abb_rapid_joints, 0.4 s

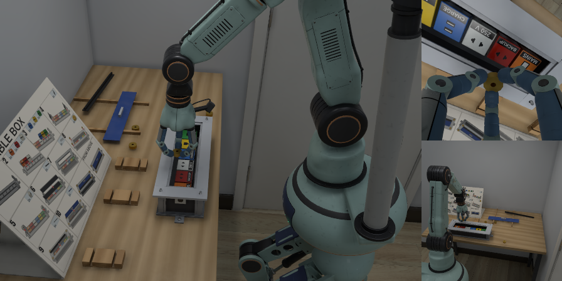R joints -2 5 122 -1 42 -87, 360 11 927, 0 -1 -100, 1 100 -1, 18, tips 0 -15 146, 15 9 146, -16 9 146. Torso joints 215. Base. Camera 281 896 1620, -1 -80 -59, -100 -3 6
MoveAbsJ [-2.0,5.3,122.4,-1.2,42.1,-86.6], vmax, fine, tool0;
g_MoveTo 17.6;
Set_thumb [0.0,-14.8,146.1];
Set_index [14.8,8.6,145.7];
Set_middle [-16.1,9.2,146.0];
Set_torso [214.5];
Set_base [0.0,0.0,0.0];

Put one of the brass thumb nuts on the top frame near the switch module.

MoveAbsJ [-9.6,2.3,126.9,-2.5,40.7,-121.4], vmax, fine, tool0;
g_MoveTo 2.5;
Set_thumb [0.0,-0.8,139.4];
Set_index [-4.1,-0.4,134.8];
Set_middle [3.8,-2.9,134.0];
Set_base [0.0,0.1,0.0];
